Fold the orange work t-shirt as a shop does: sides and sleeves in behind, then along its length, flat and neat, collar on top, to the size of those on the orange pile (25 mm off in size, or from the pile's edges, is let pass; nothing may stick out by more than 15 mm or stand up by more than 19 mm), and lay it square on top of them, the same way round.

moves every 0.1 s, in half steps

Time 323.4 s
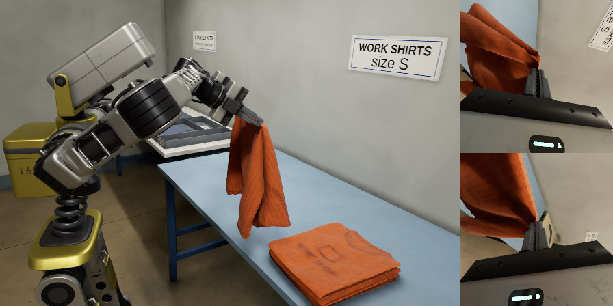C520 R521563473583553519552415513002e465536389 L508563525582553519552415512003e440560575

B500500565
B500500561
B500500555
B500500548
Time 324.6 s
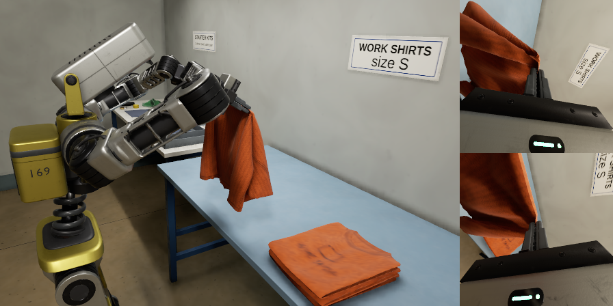C520 R514563510574553542546415526002e486537417 L488563557574553542546415526003e405560586

hold
R498498499
hold
hold
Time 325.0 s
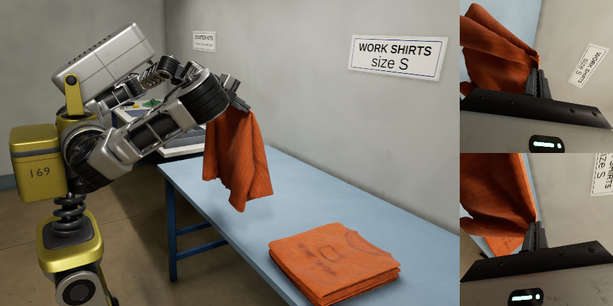C520 R514563510574553542546415526002e486537416 L488563557574553542546415527003e405560586

hold
R500500500
hold
hold
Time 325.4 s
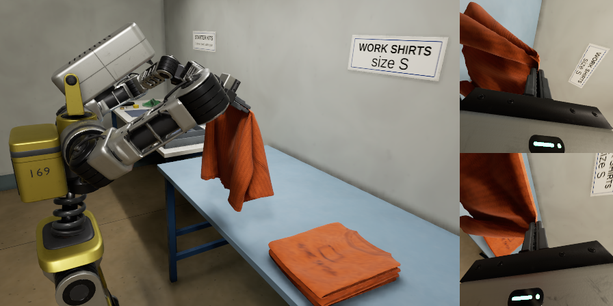C520 R514563510574553542546415526002e486537416 L488563557574553542546415527003e405560586

hold
hold
hold
hold
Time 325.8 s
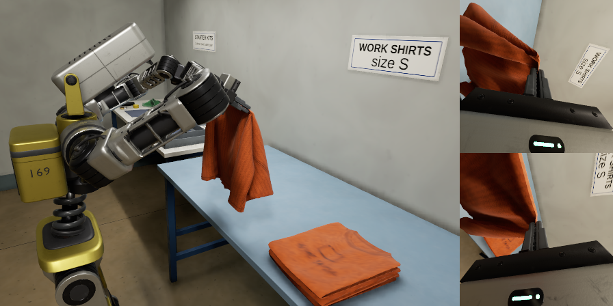C520 R514563510574553542546415526002e486537416 L488563557574553542546415527003e405560586

hold
hold
hold
hold
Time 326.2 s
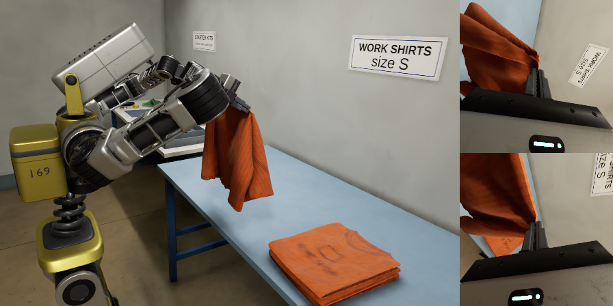C520 R514563510574553542546415526002e486537416 L488563557574553542546415527003e405560586

hold
hold
hold
hold
hold
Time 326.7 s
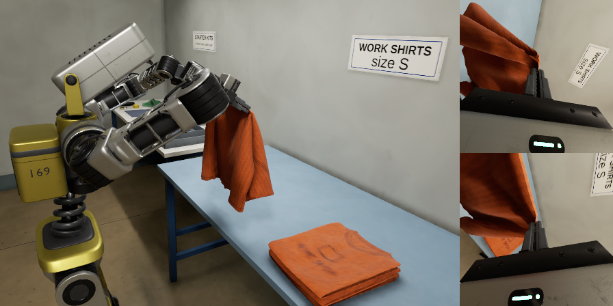C520 R514563510574553542546415526002e486537416 L488563557574553542546415527003e405560586

hold
hold
hold
hold
R493502497499500502500 L493502497
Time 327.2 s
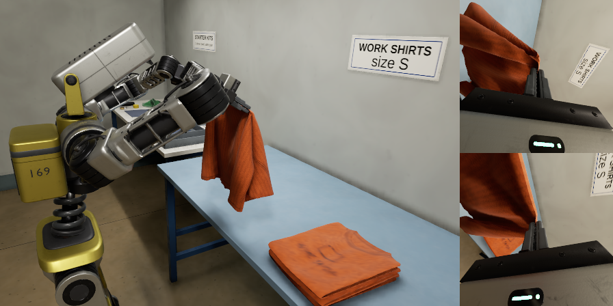C520 R514563510574553542546415527002e486537416 L488563557574553542546415527003e405560586

R486504492 L484504491499500502500
R483506490499500502500 L481504489
R481506489498500504500 L481504489498500504500
R482508487498500504500 L481508489
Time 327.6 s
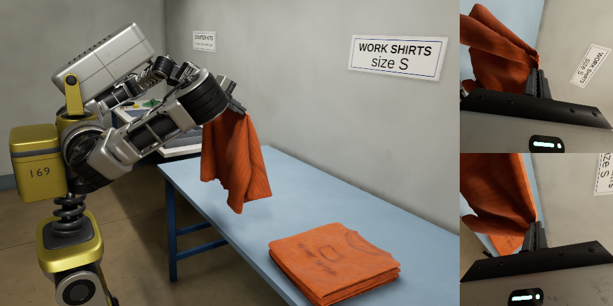C520 R510564508572555541548417527002e486536415 L484564555573555541548417527003e404560587

R480508487498500504500 L479510488498498504500
R477510488496500505500 L477510488498498505500
R477512488496500505500 L477510488496500505500
R479514488498500504500 L477512488497500503500
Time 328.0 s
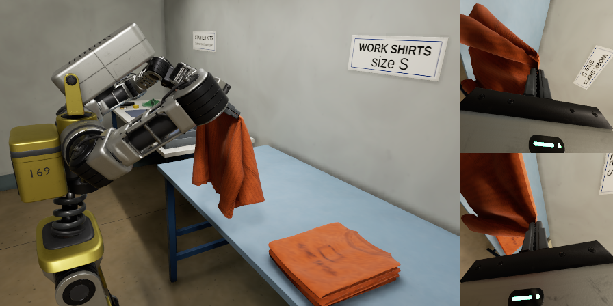C520 R505567505571558540550419529002e485536414 L479567552571558540550419529003e404560587

R479514488498500505500 L477514488498500504500
R477516488 L478516486498500505500e490488502
R477518488496500505500 L479518488498500505500e484478502
R479520488498500505500 L479520488496498505500
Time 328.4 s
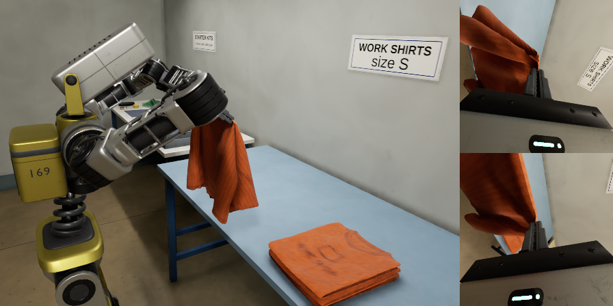C520 R500571503569561539553421531002e485536413 L474570550569561540553421530003e401558588

R481520489498498505500 L479522488495500507500
R481522489496498505500 L481522489497500507500e493494501
R481524489495500507500 L481522489498500505500e488486501
R483524490497500507500 L483524490496498505500e491488500
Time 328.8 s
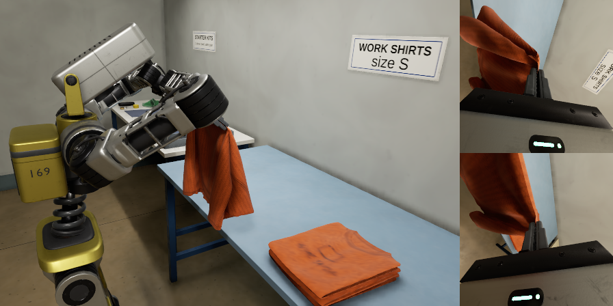C520 R496576501566565538556424533002e485537412 L469576547566565538556424533003e400556588

R486526492498500505500 L484526491495500507500e497500501
R488528492498500505500 L486528492497500507500
R487530494495500507500 L485532494497500507500
R487534494495500507500 L487534494497500507500
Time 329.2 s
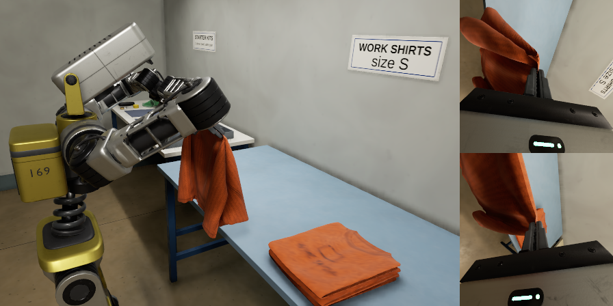C520 R493582499563569536560428535002e486538412 L466582545562569536560428535003e400558588

R487538494497500507500e503506503 L487536494496500505500
R489542495497500507500 L488542492496500505500
R489542495495500507500 L488542492497500507500
R489546495495498507500 L489546495497498507500
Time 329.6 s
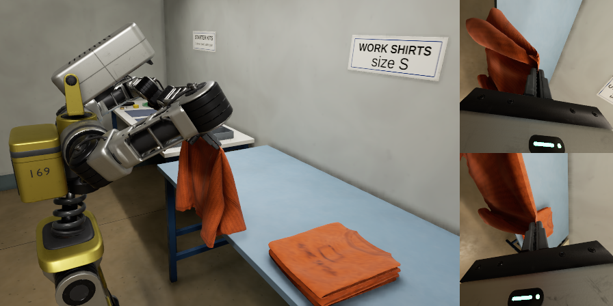C520 R491591498559573534563432537002e488540414 L464591544559573534563432537003e400561589

R491548496498498505500 L491548496497498507500
R493548495498500505500 L493548497495500507500
R493550495495500507500 L493550497495500507500
R495550498495500507500 L495550498497500507500
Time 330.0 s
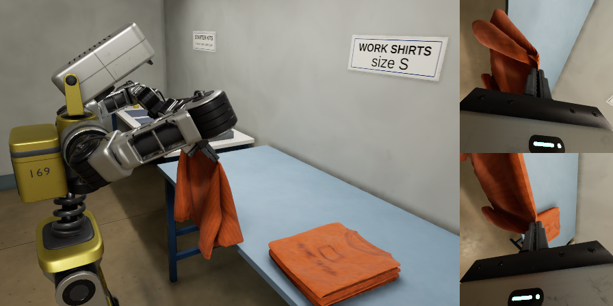C520 R489602497555577532566436539002e490545416 L462602543555577532566436539003e401567590

R496550498497500507500e508514512 L496550498497500507500
R498550499497500507500 L498552499495500507500
R498552499497500507500 L498552499495500507500
R500554500497500507500 L500552500498500505500e498518504
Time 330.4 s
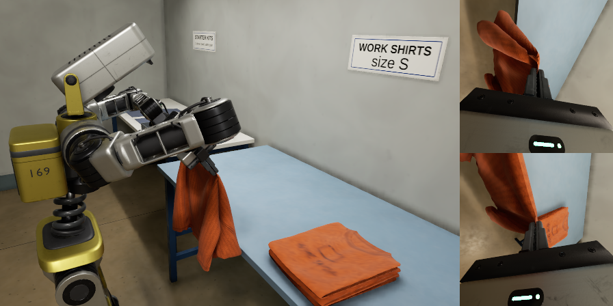C520 R489614497551581530570441541002e493549418 L462614543551581530569441541003e401573591

R502554501495500507500 L500554500498500505500e499518502
R500556500495500507500 L500554500495500507500e499526502
R499556502498500505500 L500556500495500507500
R500556500498500505500 L500556500497500507500
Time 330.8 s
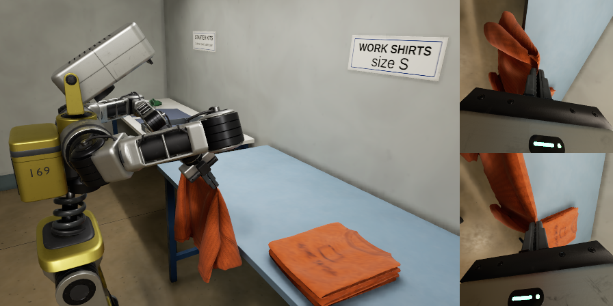C520 R489626497547584528572445542002e495555422 L462626543547584528572445543003e401578591

R501554498497500507500 L500554500497500507500
R500552500497500507500 L500552500496500505500e496536498
R500552500496500505500 L500552500496500505500e493538501
R502550501496500505500 L502550501498500505500
